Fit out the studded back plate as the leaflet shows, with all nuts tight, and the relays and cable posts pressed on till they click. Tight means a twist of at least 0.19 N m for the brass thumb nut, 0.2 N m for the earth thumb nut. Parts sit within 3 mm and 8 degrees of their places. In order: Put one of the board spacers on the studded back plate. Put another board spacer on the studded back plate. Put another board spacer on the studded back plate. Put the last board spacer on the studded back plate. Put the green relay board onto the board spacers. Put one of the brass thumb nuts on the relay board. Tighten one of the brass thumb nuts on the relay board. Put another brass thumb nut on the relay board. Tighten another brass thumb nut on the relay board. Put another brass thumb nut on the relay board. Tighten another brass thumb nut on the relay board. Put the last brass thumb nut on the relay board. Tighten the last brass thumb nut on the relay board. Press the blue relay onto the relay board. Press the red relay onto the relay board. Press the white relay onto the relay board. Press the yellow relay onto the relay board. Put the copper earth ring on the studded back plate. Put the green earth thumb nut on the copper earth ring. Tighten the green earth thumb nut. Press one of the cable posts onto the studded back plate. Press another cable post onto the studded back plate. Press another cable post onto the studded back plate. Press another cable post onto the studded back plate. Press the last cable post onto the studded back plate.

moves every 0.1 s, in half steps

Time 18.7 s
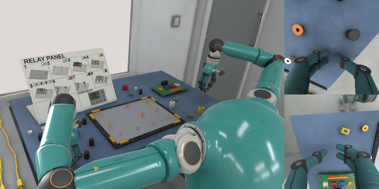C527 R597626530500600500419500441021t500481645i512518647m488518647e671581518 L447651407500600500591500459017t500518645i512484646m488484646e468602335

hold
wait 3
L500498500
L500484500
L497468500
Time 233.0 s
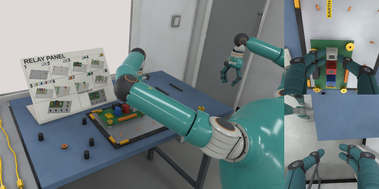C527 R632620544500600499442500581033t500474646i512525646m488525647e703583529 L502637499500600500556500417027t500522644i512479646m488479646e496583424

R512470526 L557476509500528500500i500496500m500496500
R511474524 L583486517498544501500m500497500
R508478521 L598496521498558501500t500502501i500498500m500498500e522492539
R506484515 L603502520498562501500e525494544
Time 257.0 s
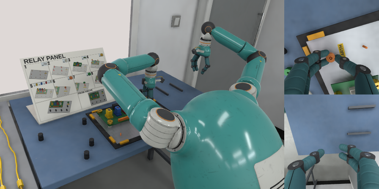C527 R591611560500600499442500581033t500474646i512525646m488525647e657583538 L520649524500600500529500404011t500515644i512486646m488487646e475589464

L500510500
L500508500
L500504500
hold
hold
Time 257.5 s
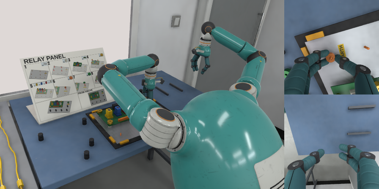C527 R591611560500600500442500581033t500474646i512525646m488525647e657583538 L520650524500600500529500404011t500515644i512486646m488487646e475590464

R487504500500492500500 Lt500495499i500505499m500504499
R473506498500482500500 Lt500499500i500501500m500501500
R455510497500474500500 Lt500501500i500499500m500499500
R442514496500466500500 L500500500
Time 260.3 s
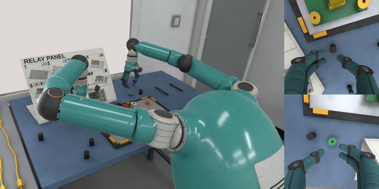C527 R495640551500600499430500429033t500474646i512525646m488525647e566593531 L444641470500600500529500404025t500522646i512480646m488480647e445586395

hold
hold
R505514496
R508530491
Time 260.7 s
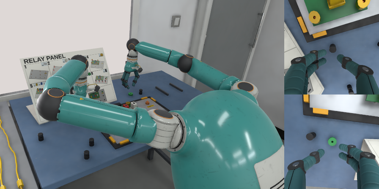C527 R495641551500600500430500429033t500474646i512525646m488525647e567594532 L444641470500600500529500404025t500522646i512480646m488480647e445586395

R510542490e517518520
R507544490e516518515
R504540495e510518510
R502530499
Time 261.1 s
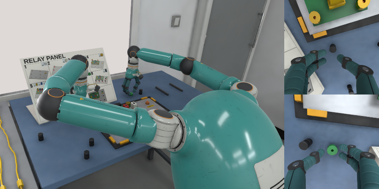C527 R496650549500600500430500429033t500474646i512525646m488525647e570598535 L444641470500600500529500404025t500522646i512480646m488480647e445586395

R500516500
hold
Rt500505500i500496500m500496500
Rt500511500i500489500m500489500
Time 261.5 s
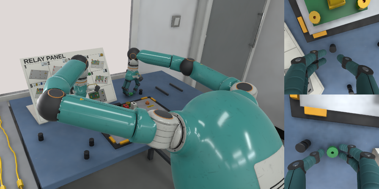C527 R496652549500600500430500429033t500474646i512525646m488525647e570599535 L444641470500600500529500404025t500522646i512480646m488480647e445586395

Ri500489500m500489500
Rt500506500i500495500m500495500
R500502500t500505498i500498499m500497499
Rt500514494i500491497m500490496
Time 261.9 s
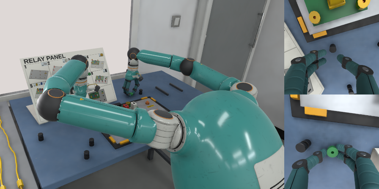C527 R496652549500600500430500429020t500481646i512519647m488518647e570599535 L444641470500600500529500404025t500522646i512480646m488480647e445586395

Rt500522489i500484493m500484493
Rt500523488i500482492m500482492
Rt500520490i500484493m500484493
Rt500515493i500487495m500488495
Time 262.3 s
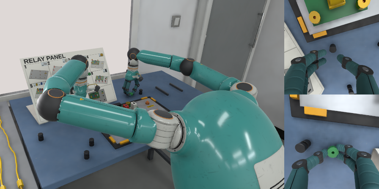C527 R496652549500600500430500429017t500484645i512519646m488517646e570599535 L444641470500600500529500404025t500522646i512480646m488480647e445586395

Rt500515494
hold
hold
R500490500
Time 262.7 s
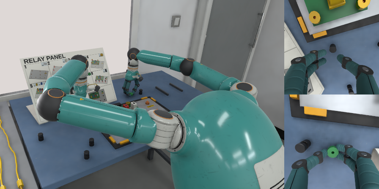C527 R496652549500600500430500429018t500483645i512519646m488517646e570599535 L444641470500600500529500404025t500522646i512480646m488480647e445586395

R502478499500496500500
R505466496500478500500
R508458491500456500500
R518456477500430500500
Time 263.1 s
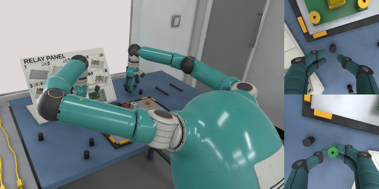C527 R497646548500600500443500418018t500483645i512519646m488517646e571596535 L444641470500600500529500404025t500522646i512480646m488480647e445586395

R531462462500410500500
R541472454500402500500t500517493i500486495m500487496e546484525
R547482449500400500500t500519491i500484494m500485494
R547492447500400500500t500522490i500482493m500483494
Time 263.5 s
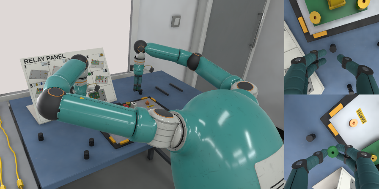C527 R506638539499600500512500401017t500483645i512519646m488517646e580593540 L444640470500600501529501404025t500522646i512480646m488480647e445585395

R546498445499400498500t500523489m500482493
R547496447500398497500i500481492e532504516
R546500448500400500500e531500514
R541506454500400500500
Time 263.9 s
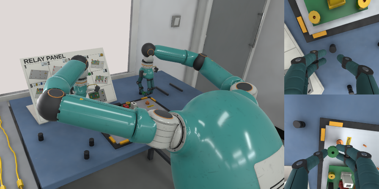C527 R515638528500600500572500430017t500484645i512518646m488517646e588594544 L444641470500600500529500404025t500522646i512480646m488480647e445586395

R531508464500402500500
R517516480499420498500
R505518494499444498500
R500512500499470498500
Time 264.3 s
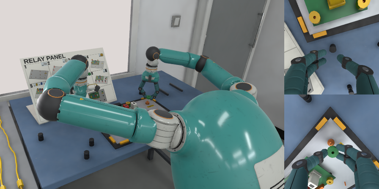C527 R520641522500600500600500492017t500484645i512518646m488517646e590597546 L444641470500600500529500404025t500522646i512480646m488480647e445586395

Rt500517493i500485495m500487495
Rt500515494i500487495m500488496
hold
hold
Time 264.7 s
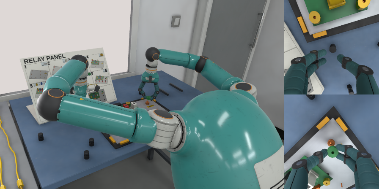C527 R520642522500600499600500497017t500483645i512518646m488517646e590598546 L444641470500600500529500404025t500522646i512480646m488480647e445586395

R498500504
R496500508
R496502511
R497504510
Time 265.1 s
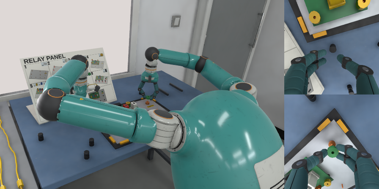C527 R520642523500600499600500496018t500483645i512519646m488517646e590598546 L444641470500600500529500404025t500522646i512480646m488480647e445586395

R498508507
R500510503
R500510500
R500510500501500502500
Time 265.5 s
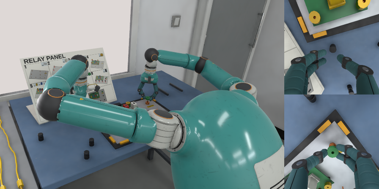C527 R519644524500600499600500496018t500483645i512519646m488517646e590599546 L444641470500600500529500404025t500522646i512480646m488480647e445586395

R500512500
R501512502e500498500
R501510502
R498508501
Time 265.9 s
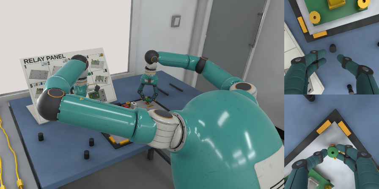C527 R519646524500600500600500496018t500483645i512519646m488517646e591599546 L444641470500600500529500404025t500522646i512480646m488480647e445586395

R500508500
hold
Rt500518492i500485494m500486494
Rt500516494i500487496m500488496
R498500501500508500500t500519491i500484494m500485494
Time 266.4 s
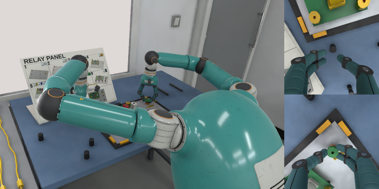C527 R519647524500600500600500496017t500483645i512518646m488517646e591600546 L444641470500600500529500404025t500522646i512480646m488480647e445586395

R498500501500546500500t500516494i500487496m500488496
R500502503500586500500t500518492i500485495m500486495
R500500503500606500500t500520491i500483494m500484494
R501500502500610500500t500523489i500481493m500483493e503492500
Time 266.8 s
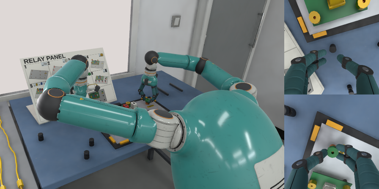C527 R519647524500600500589500454017t500483645i512518646m488517646e591600546 L444641470500600500529500404025t500522646i512480646m488480647e445586395

R501500502500610500500
R501500502498610501500
R500500500498610501500
R500500500499608498500e503492500
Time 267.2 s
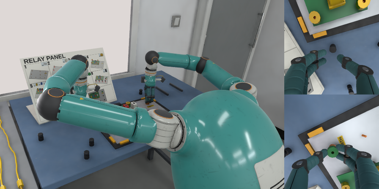C527 R520647525500600500515500401017t500483645i512518646m488517646e592599546 L444641470500600500529500404025t500522646i512480646m488480647e445586395

R500500500499608498500
R502500499500610500500
R500500497500610500500
R499500498500610500500e499490498
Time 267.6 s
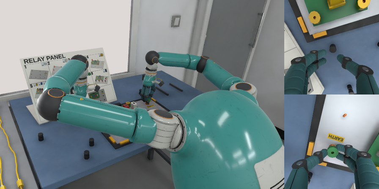C527 R520647525500600500445500416017t500483645i512518646m488517646e592598546 L444641470500600500529500404025t500522646i512480646m488480647e445586395

R499500498500610500500
R499500498500610500500
R499500498498610501500
R498500497498610501500e499488498 L498500501
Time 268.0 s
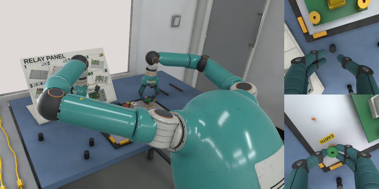C527 R521647524500600500401500484017t500483645i512518646m488516646e592596546 L444641470500600500529500404025t500522646i512480646m488480647e445586395

R496500498499610498500
R496500498499610498500
R496500498500608500500
R496500498500610500500
